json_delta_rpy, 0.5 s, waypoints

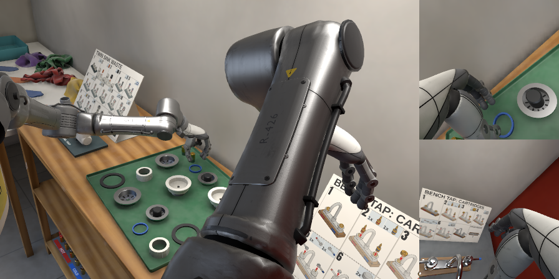R 668 -140 489, 0 0 -100, 100 0 0, 104, tips 9 -10 133, 25 112 135, 7 113 135, -11 113 131. L 584 605 63, 1 0 -100, -92 -39 -1, 36, tips 14 -24 134, 25 -77 136, 7 -77 135, -11 -43 72. Base. Camera 432 -558 843, 14 85 -51, 99 -14 5

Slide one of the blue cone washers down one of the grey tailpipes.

{"right": {"position": {"x": 0.1, "y": 0.2, "z": -0.1}, "rotation": {"roll": 0.1, "pitch": -0.1, "yaw": 0.0}}, "left": {"position": {"x": -0.5, "y": 0.1, "z": -36.8}, "thumb": {"thumb_x": 0.3, "thumb_y": 0.3, "thumb_z": 0.1}, "index": {"index_x": 0.1, "index_y": -0.2, "index_z": -0.6}, "middle": {"middle_x": 0.0, "middle_y": -0.3, "middle_z": 0.1}, "ring": {"ring_x": 0.0, "ring_y": -0.7, "ring_z": -0.5}}}
